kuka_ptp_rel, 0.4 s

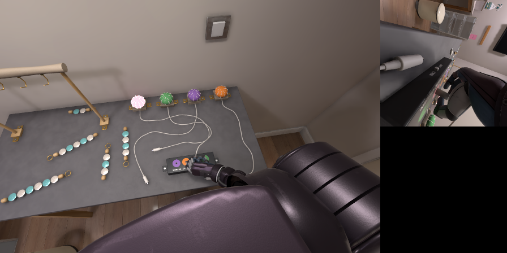R joints -23 41 -39 102 -116 -13 62, 306 -135 847, 89 -10 -45, 9 99 -4, 11, tips 14 22 90, 14 57 92, 5 36 62, -8 34 55, -18 33 49. Torso joints 829. Base. Head -24 62. Camera 108 -29 1532, 44 -19 -88, -40 -91 0

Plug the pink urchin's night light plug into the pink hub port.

PTP_REL {A1 5.06, A2 4.63, A3 -10.06, A4 0.70, A5 12.67, A6 -7.20, A7 -8.64}
GRIP(15.7)
SET_thumb({thumb_x 0.0, thumb_y -2.9, thumb_z 0.0})
SET_index({index_x 0.0, index_y 2.1, index_z 0.0})
SET_middle({middle_x -1.0, middle_y 1.0, middle_z 0.7})
